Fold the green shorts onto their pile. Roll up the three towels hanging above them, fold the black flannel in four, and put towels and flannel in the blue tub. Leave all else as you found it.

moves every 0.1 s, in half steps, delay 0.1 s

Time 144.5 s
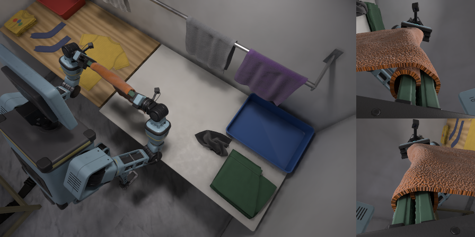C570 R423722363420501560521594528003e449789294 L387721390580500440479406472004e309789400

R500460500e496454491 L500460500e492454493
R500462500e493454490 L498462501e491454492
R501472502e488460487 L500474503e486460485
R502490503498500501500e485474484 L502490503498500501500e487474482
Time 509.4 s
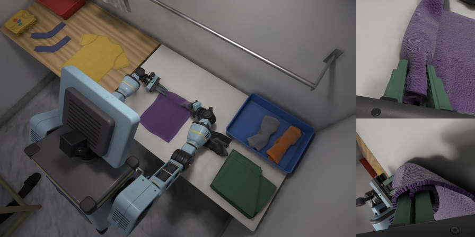C570 R501811381441551562515583446003e492771282 L464815405580542457452500412024e385771364

L500500500500500500495
hold
L500502500500500500495
hold
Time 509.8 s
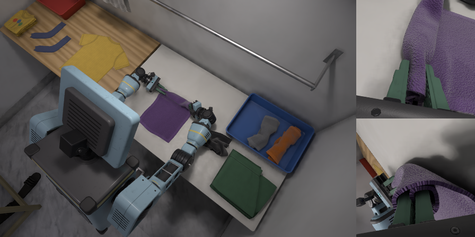C570 R501811381441551562515583446003e492771282 L464815405580542457452500412019e385771364

L500502500498500501495
hold
L498502501500500500496
hold
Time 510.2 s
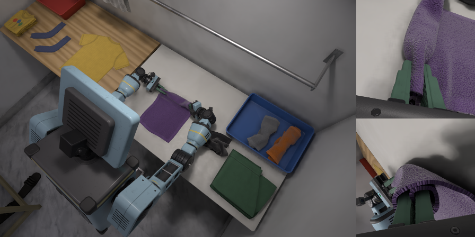C570 R501811381441551562515583446003e492771282 L464815405579542456452500412012e385771364

L500502500500500500497
L500502500500500500497
L500502500501500502505
hold
L500502500500500500500
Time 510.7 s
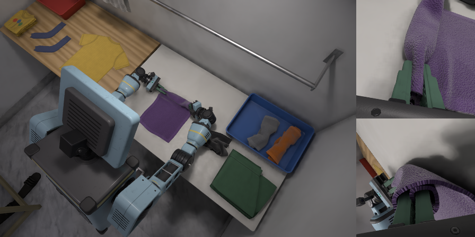C570 R501811381441551562515583446003e492771282 L464815405579542457452500412012e385771364

hold
hold
R500500500498500501510
R498500501500500500505
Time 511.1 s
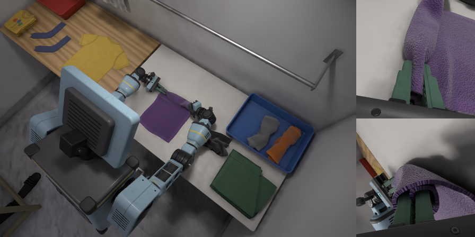C570 R501811381441551562515583446009e492771282 L464815405580542457452500412012e385771364

hold
R497502502500500500504
hold
hold
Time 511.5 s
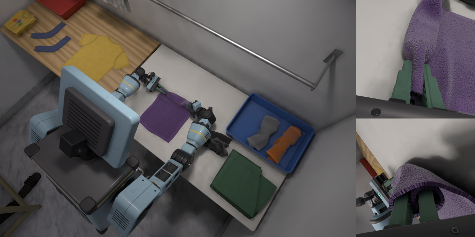C570 R500811381441551562515583446011e491771283 L464815405580542457452500412012e385771364

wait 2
R500498500
R507494492
R518490484
R523486480
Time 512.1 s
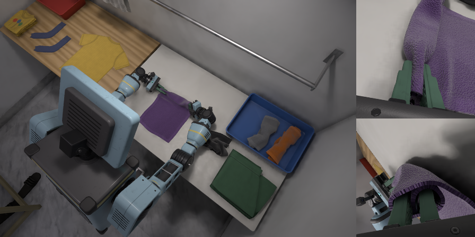C570 R501810380441551562515583446011e492772281 L464815406580542456452500412012e385771364

R522486479
R522486479
R523486478
R522486479
